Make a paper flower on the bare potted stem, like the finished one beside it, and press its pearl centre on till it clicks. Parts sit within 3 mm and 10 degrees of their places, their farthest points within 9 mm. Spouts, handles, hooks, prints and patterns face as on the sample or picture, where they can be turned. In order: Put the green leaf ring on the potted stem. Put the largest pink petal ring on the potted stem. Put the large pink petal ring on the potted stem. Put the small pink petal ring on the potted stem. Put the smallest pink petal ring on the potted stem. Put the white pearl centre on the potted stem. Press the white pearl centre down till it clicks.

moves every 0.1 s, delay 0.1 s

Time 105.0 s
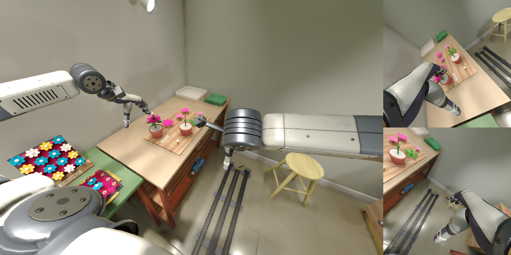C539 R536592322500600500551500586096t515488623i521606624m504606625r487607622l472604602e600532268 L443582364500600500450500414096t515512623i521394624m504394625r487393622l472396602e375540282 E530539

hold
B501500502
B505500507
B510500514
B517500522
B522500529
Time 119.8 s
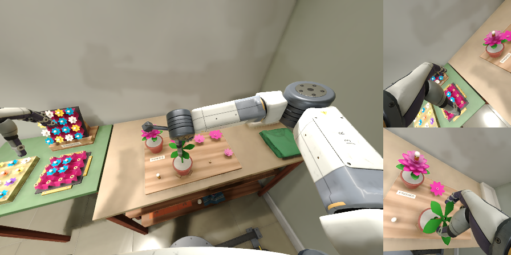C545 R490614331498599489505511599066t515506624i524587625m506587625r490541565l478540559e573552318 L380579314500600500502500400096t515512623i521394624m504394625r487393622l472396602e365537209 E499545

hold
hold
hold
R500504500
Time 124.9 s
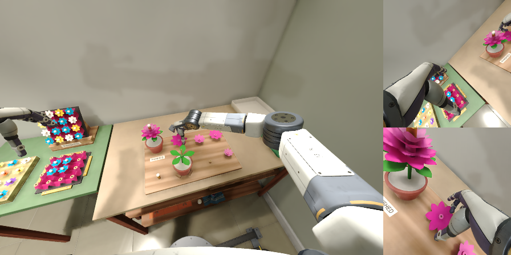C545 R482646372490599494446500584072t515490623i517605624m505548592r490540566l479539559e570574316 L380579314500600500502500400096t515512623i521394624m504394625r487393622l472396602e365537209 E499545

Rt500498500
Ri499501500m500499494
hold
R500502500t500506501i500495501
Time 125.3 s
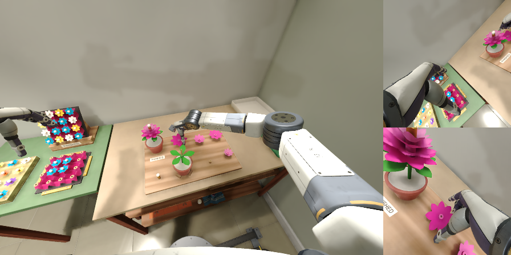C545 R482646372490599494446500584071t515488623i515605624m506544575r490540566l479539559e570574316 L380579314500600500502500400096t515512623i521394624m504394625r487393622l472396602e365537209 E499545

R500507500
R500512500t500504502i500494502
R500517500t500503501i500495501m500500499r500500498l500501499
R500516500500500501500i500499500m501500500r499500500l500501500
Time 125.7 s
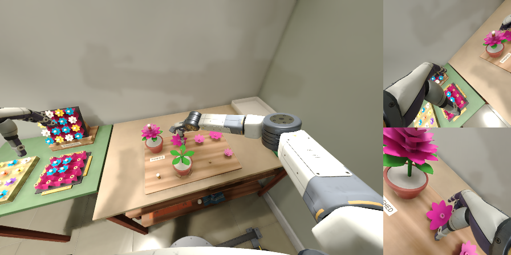C545 R482650372490599494446500584063t515493624i515598626m506543574r490540566l479539559e569576316 L380579314500600500502500400096t515512623i521394624m504394625r487393622l472396602e365537209 E499545

R500512500i500498500m500500499r500500499
R500506500i500499500m500500498r500500499l500500499
Rt500501500r500500498
Rm500500498r500500498l500500498
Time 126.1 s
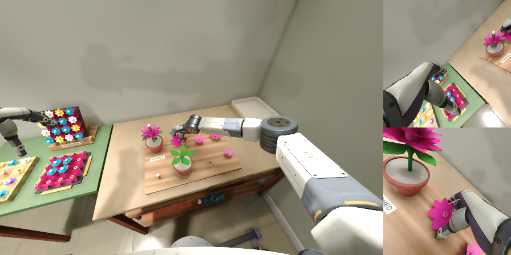C545 R482653372489599494446500584060t515495625i515596626m506544573r490540565l479539558e569578315 L380579314500600500502500400096t515512623i521394624m504394625r487393622l472396602e365537209 E499545

Ri500503499m500500502r500500502l500500501
Rt500503500i500497500r500500502l500500502
Rt500504500
Ri500495500
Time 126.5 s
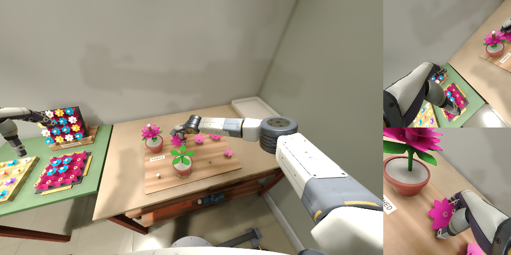C545 R482653372489599494446500584058t515497625i515595626m506543574r490540566l478539559e569578315 L380579314500600500502500400096t515512623i521394624m504394625r487393622l472396602e365537209 E499545

Rt500503500i500497500
Rt500503500i500497500
hold
Rt500503500
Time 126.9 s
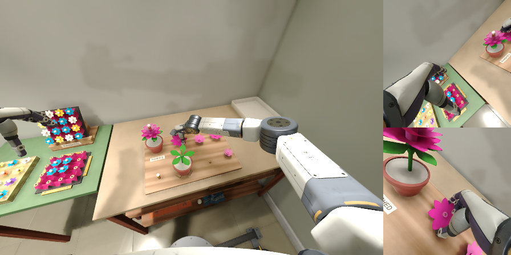C545 R482653372489599494446500584051t515501625i515591626m506543574r490540566l478539559e569578315 L380579314500600500502500400096t515512623i521394624m504394625r487393622l472396602e365537209 E499545

Rt500501500i500498500m500500499r500500499l501500499
Rm500500498r500500498l501500498
Rm500500497
Rt500502500i500498500r500501498l500500498
Rm500500498
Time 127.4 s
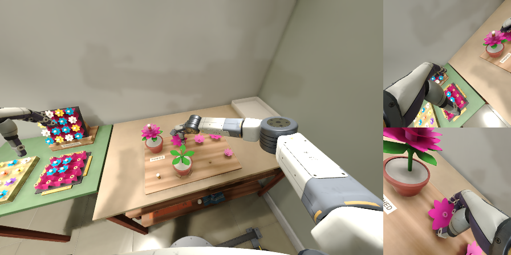C545 R482653372489599494446500584050t515501625i515590626m506544571r490540564l479539557e569578315 L380579314500600500502500400096t515512623i521394624m504394625r487393622l472396602e365537209 E499545

hold
Ri500498500r500500499
R500497500t500502500
R500491500
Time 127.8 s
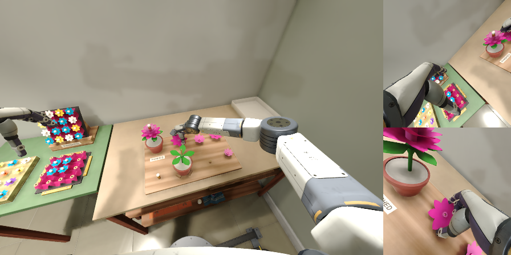C545 R482653372489599494446500584050t515502625i515590626m506544570r490541563l479539557e569578315 L380579314500600500502500400096t515512623i521394624m504394625r487393622l472396602e365537209 E499545

R500480499
R500469497500501500500
R502456490500504500500
R503449483500507500500
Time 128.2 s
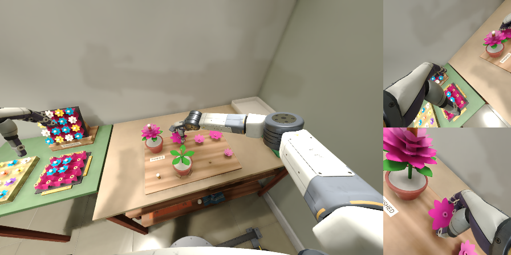C545 R482642371489599494448500585050t515502624i515589625m506544570r490541563l479539557e572572316 L380579314500600500502500400096t515512623i521394624m504394625r487393622l472396602e365537209 E499545

R505447474500510500500
R506450468499511499500
R507454462499511499500
R508457458499511500500
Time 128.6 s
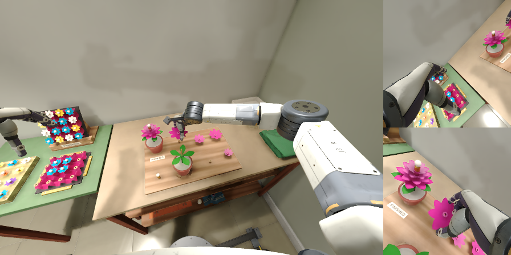C545 R485622359489599496460500592050t515502624i515589625m506544570r490541563l479539557e580561316 L380579314500600500502500400096t515512623i521394624m504394625r487393622l472396602e365537209 E499545

R509462454499511500500
R509466452500510500500
R509473451500508499500
R509481452499505499500
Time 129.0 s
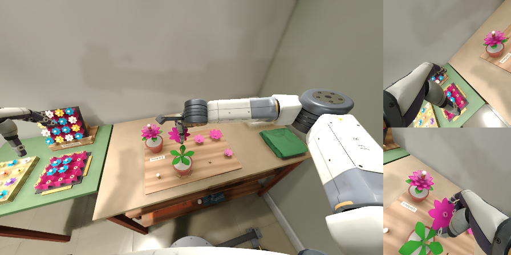C545 R488608341488599498473499596050t515502624i515589625m506544570r490541563l479539557e585554315 L380579314500600500502500400096t515512623i521394624m504394625r487393622l472396602e365537209 E499545

R507494460
R505506471
R503513484499500500500
R501512493
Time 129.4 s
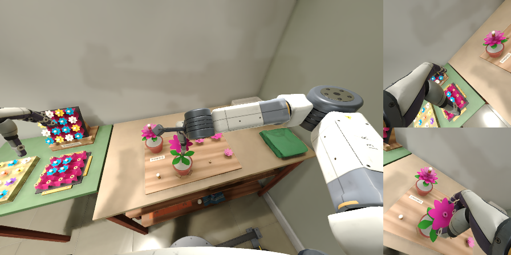C545 R491608329488599497475500597050t515502624i515589625m506544570r490541563l479539557e586553314 L380579314500600500502500400096t515512623i521394624m504394625r487393622l472396602e365537209 E499545

R500508498
hold
R500501500
hold
hold
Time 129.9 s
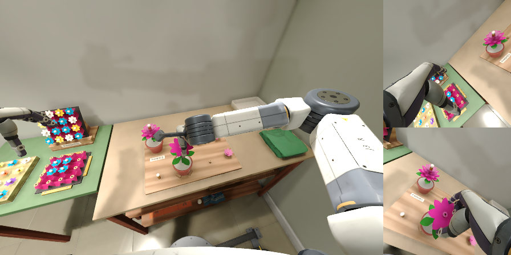C545 R491610328488599497475500597050t515502624i515589625m506544570r490541563l479539557e586555314 L380579314500600500502500400096t515512623i521394624m504394625r487393622l472396602e365537209 E499545

R500502500
R499504500
R499505500
R500505500
R500505500
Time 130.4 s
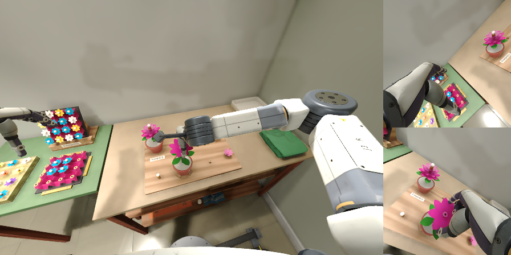C545 R490612328488599497475500597050t515502624i515589625m506544570r490541563l479539557e586556314 L380579314500600500502500400096t515512623i521394624m504394625r487393622l472396602e365537209 E499545

R500506500e498500500
R500510500500500499500
R500515500
R500518500
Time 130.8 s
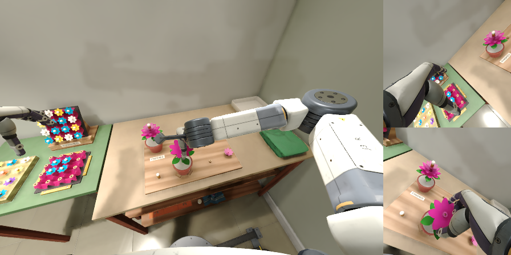C545 R491614328489599497475500597050t515502624i515589625m506544570r490541563l479539557e585556315 L380578314500600500502500400096t515512623i521394624m504394625r487393622l472396602e365537209 E499545

R500520500
R500517500
R500511500
R500505500t500501500i500499500
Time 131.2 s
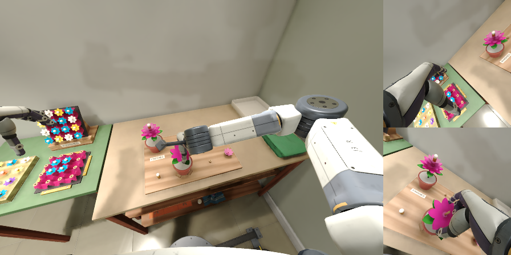C545 R490621328489599497475500597050t515502624i515589625m506544570r490541563l479539557e584559315 L380578314500600500502500400096t515512623i521394624m504394625r487393622l472396602e365537209 E499545

Rt500499500i500501500
Rt500496500i500504500
Rt500494500i500506500
Rt500494500i500507500m500500502r500500502l500500501
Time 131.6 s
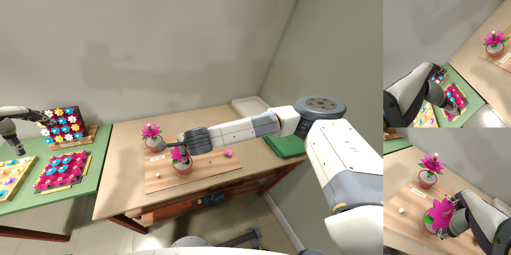C545 R490621328489599497475500597055t515498624i515593626m506544570r490541563l479539557e584560315 L380578314500600500502500400096t515512623i521394624m504394625r487393622l472396602e365537209 E499545

Rt500498500i500504500m500500503l500500502
Rm500500503r500500502
Rm500500502r500500502
Rl500500501
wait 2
